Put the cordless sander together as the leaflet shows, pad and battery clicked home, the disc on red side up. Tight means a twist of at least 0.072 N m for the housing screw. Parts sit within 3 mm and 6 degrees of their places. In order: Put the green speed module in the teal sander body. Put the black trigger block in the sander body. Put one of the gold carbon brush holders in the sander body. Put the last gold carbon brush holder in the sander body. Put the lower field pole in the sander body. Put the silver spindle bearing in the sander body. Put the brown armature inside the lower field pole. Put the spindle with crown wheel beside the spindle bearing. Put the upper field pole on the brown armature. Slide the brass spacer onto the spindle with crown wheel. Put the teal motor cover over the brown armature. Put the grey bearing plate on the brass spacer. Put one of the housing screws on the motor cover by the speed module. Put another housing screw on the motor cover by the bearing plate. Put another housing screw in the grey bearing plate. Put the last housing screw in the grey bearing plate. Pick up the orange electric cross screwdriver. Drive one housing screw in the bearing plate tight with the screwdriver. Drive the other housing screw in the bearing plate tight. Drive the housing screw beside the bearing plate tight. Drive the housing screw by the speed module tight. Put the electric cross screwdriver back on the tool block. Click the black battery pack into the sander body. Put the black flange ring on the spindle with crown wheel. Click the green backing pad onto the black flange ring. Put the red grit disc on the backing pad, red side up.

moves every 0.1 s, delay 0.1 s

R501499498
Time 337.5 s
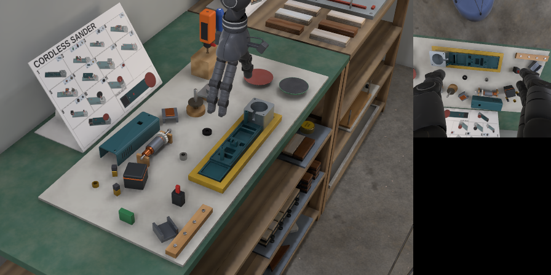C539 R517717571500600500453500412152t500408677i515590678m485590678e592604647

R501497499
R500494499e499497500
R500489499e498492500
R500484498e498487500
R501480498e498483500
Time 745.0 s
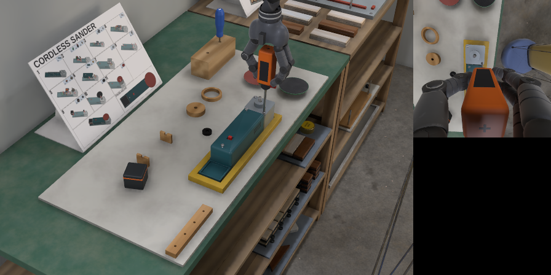C539 R541731609501600500587499451035t500472676i515529677m485530677e586606698

R501500500500498500500
R501499499500498500500
hold
hold
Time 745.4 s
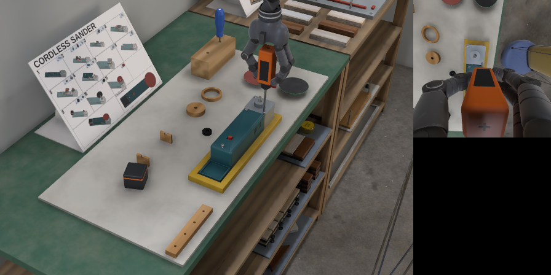C539 R541730610501600500589499454035t500472676i515529678m485530677e586606698

R501496498
R501493499
R501489499
R501487498
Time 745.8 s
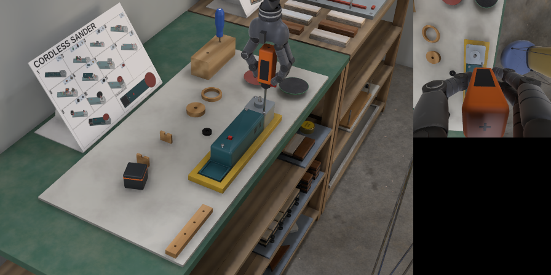C539 R541729610501600500589499454035t500472676i515529678m485530677e586605698

R501490498
R501495498
hold
hold
hold
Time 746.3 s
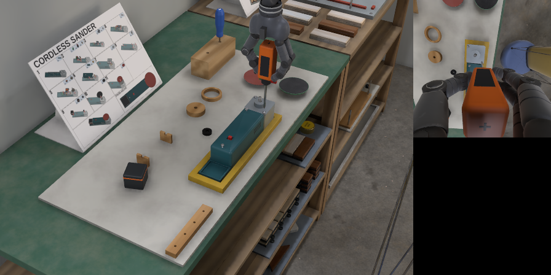C539 R541727610501600500589499454035t500472676i515529678m485530677e587604698

hold
R502498499
hold
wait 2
R494498500501501500500
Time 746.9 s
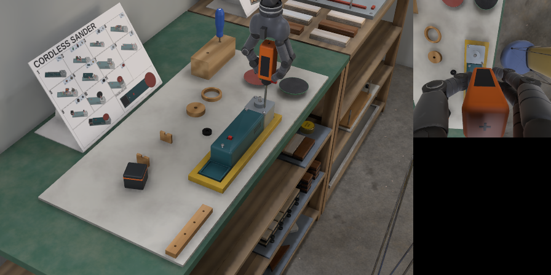C539 R542727610501600500589499454035t500472676i515529678m485530677e587604699

R485497502
R476496503500502500500
R472496504500503500500e494497496
R478497503500503500500e495497497
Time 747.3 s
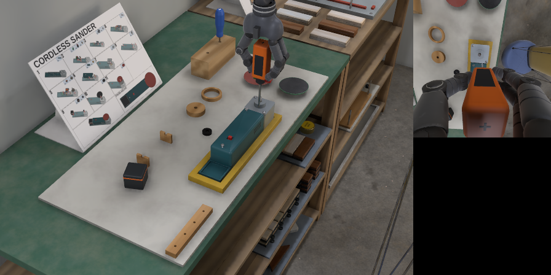C539 R534726611501600500588499452035t500472676i515529678m485530677e584603697

R486498502e498499499
R495499500
hold
hold
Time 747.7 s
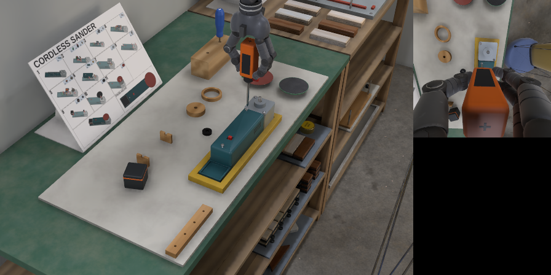C539 R529727612502600500587499450035t500472676i515529678m485530677e583603696

hold
R500500498
R500502498500501500500
R501502499
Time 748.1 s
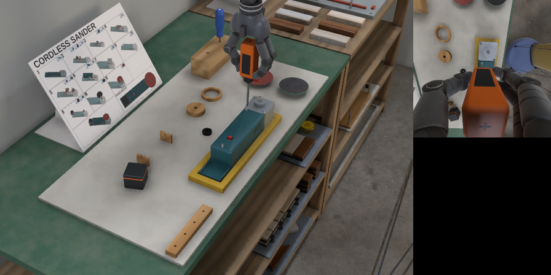C539 R529727612501600500587499450035t500472676i515529678m485530677e582603696

R501500499
R501499499
R501500498
hold
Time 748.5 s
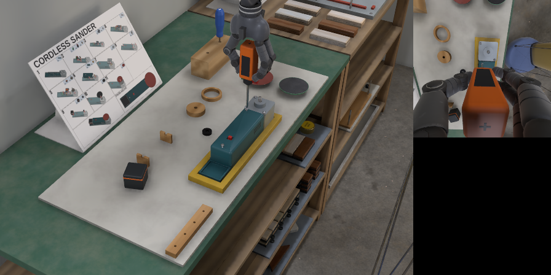C539 R529728612501600500586499449035t500472676i515529678m485530677e582604696

R501499499
R501499499
hold
hold
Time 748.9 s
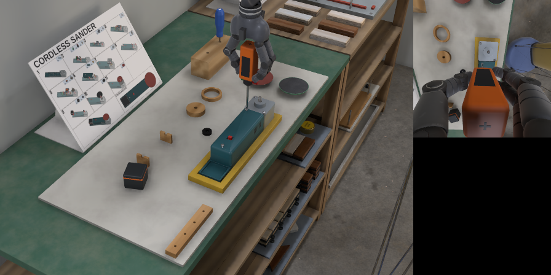C539 R529729612501600500586499449035t500472676i515529678m485530677e582604696

hold
hold
hold
hold
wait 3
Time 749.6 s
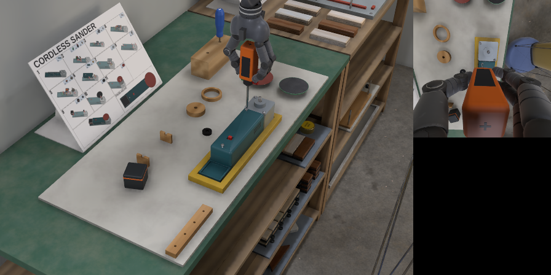C539 R529729612501600500586499449035t500472676i515529678m485530677e582604696

R501499499
R501502499
R501504499
R501505499
R501506499
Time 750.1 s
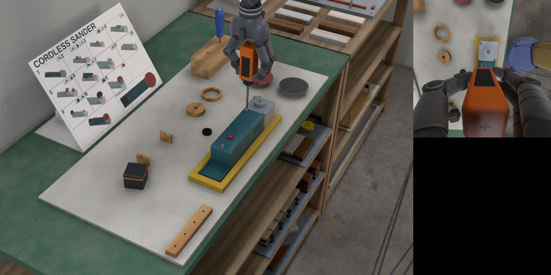C539 R529729612501600500586499449035t500472676i515529678m485530677e582604696

hold
hold
hold
hold
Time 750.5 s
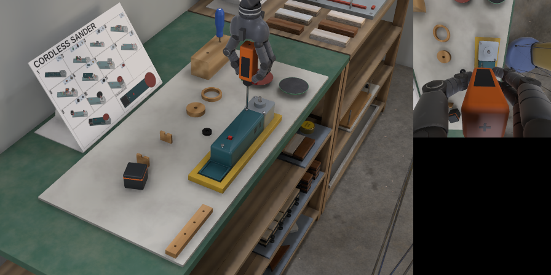C539 R528729612501600500586499449035t500472676i515529678m485530677e582605696

hold
hold
R502506499
hold
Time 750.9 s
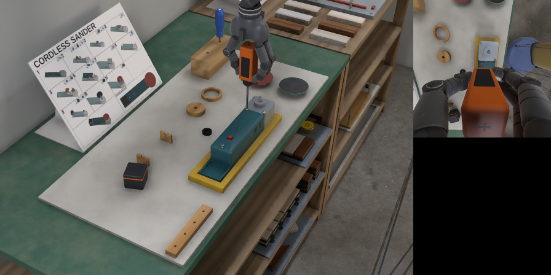C539 R528729612501600500586499449035t500472676i515529678m485530677e582605696

hold
hold
hold
hold
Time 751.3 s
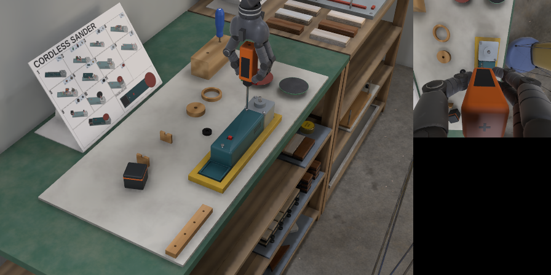C539 R528730612501600500586499449035t500472676i515529678m485530677e582605696

R502506499
hold
hold
hold
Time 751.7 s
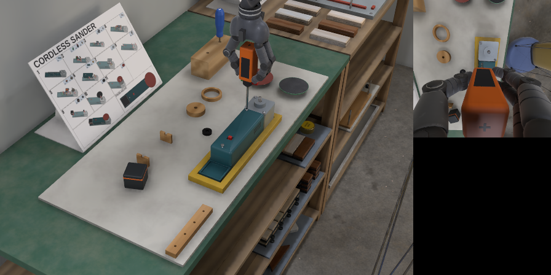C539 R528730612501600500586499449035t500472676i515529678m485530677e582605696

hold
R502506499
hold
hold
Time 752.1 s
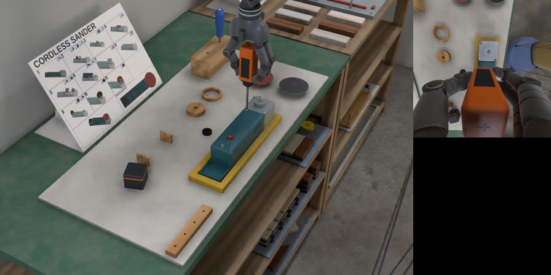C539 R528730612501600500586499449035t500472676i515529678m485530677e582605696

hold
R502506499
hold
hold
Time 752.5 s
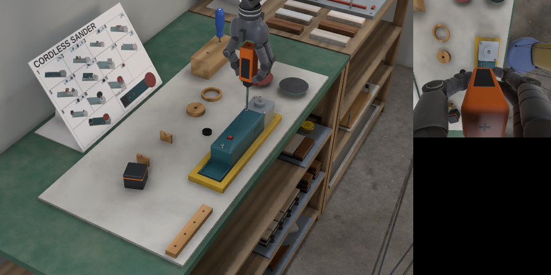C539 R528730612501600500586499450035t500472676i515529678m485530677e582605696

hold
hold
hold
hold
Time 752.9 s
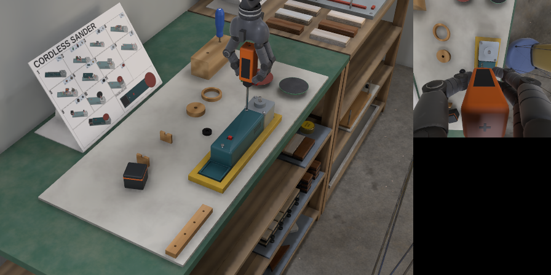C539 R528730612501600500587499451035t500472676i515529678m485530677e582605696

R503504499501499500500
R502502499501496500500
R502501499500496500500
R502499499500497500500
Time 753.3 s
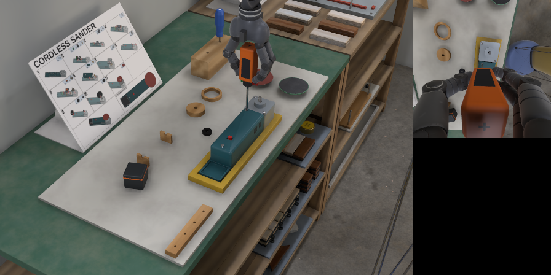C539 R528730612501600500589499455035t500472676i515529678m485530677e582605695

R502499499500498500500
hold
hold
hold
R502497498
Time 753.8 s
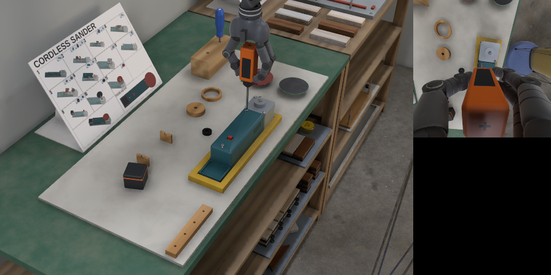C539 R529730612501600500590499457035t500472676i515529678m485530677e582605696

R502494498
R501489498
R501486498
R500490498
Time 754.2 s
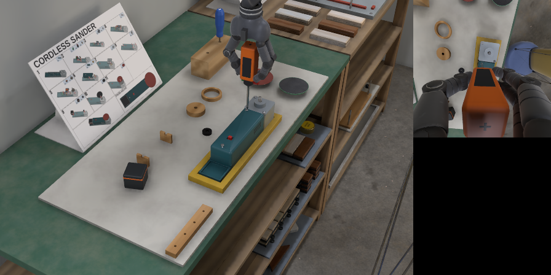C539 R529728612501600500590499457035t500472676i515529678m485530677e583604696

R500495499
hold
hold
R496498487
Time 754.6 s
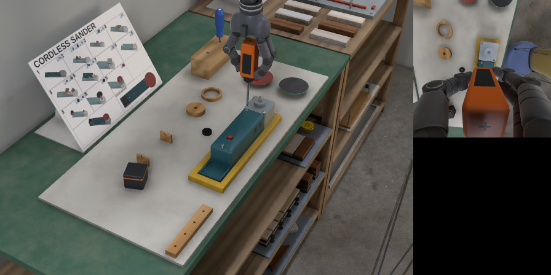C539 R529726612501600500590499457035t500472676i515529678m485530677e583603696

R490498474501501500500
R483497459501502500500e462497473
R479497450500503500500e457498466
R478497446500503500500e456499463
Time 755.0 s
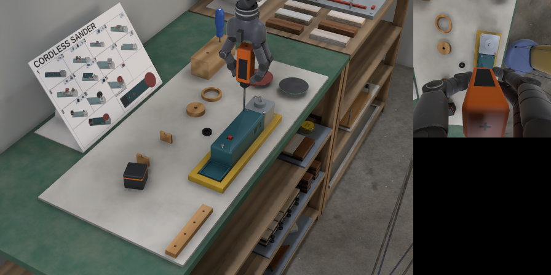C539 R525726603501600500590499456035t500472676i515529678m485530677e573603689

R479498447500503500500
R479496448500503500500e460493459
R480497451500503500500e462485455
R484498461e473488467
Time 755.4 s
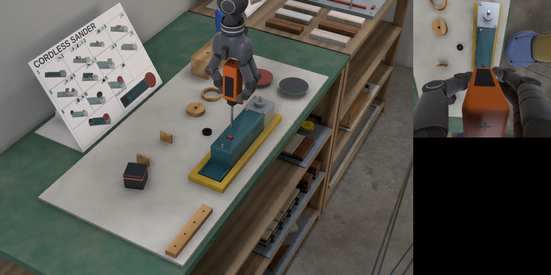C539 R514726579502600501587498451035t500472676i515529678m485530677e550599667

R491500475e485499481
R497500488e495503495
R500499497e500503501
Re502502503
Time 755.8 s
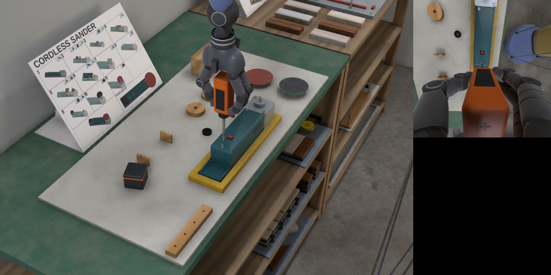C539 R510727570502600501587499450035t500472676i515529678m485530677e546598661

hold
hold
R500500498500501500500
R500502499
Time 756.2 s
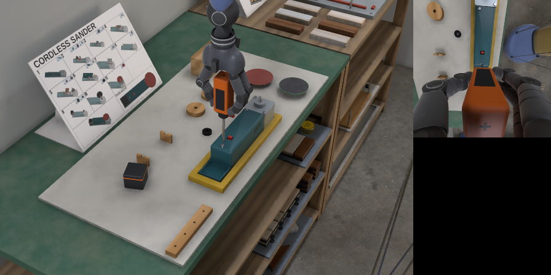C539 R510727570502600501587499450035t500472676i515529678m485530677e546599661

R501502499
R501500499500500501500
R501500499
R501500499
